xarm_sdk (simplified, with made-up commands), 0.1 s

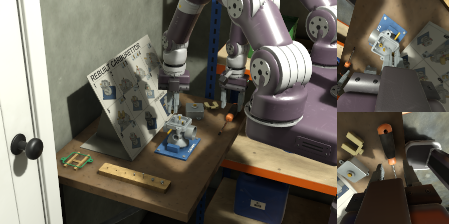R 371 -292 63, -1 1 -100, -99 -15 0, 50. L 451 -15 148, 0 2 -100, 83 55 1, 8. Base. Camera -231 1104 852, 46 -74 -48, -84 -54 3
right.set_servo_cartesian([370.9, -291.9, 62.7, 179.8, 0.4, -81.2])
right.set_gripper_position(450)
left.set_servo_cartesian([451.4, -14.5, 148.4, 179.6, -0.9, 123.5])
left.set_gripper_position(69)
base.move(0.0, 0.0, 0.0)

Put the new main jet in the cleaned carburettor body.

right.set_servo_cartesian([371.1, -291.8, 62.7, 179.7, 0.4, -81.2])
left.set_servo_cartesian([449.1, -29.5, 147.5, 179.8, -0.5, 130.0])
left.set_gripper_position(53)
base.move(0.0, -0.2, 0.0)
